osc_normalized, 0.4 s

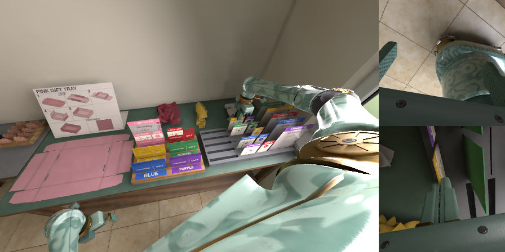R 410 -568 916, 0 0 -100, -93 37 0, 0. L 346 264 736, 0 0 -100, 0 -100 0, 110. Base. Head -32 48. Camera 113 -42 1433, 57 -35 -74, -53 -85 0

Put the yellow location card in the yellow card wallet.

[0.015, 0.085, 0.332, 0.000, 0.000, 0.000, 1.00, 0.000, 0.000, 0.000, 0.000, 0.000, 0.000, -1.00, 0.000, 0.000, 0.000, 0.000, 0.000]
